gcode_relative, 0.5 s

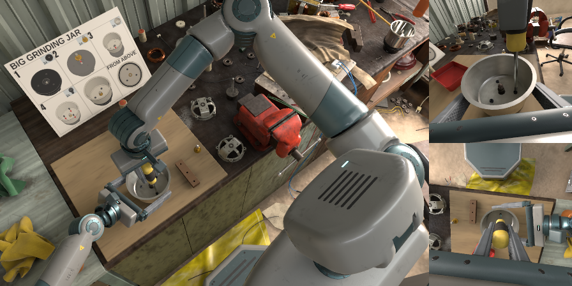R 507 81 211, 2 0 -100, 12 99 0, 29. L 542 74 69, 16 -85 -50, -98 -18 0, 122. Base. Camera 109 201 1080, 35 -33 -88, -68 -73 0

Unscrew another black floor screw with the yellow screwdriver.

T1 G91 G1 X0.0 Y0.7 Z-10.6 A0.0 B0.1 C-19.8 S0.0
T2 G91 G1 X0.0 Y0.0 Z0.0 A0.0 B0.0 C0.0 S111.6
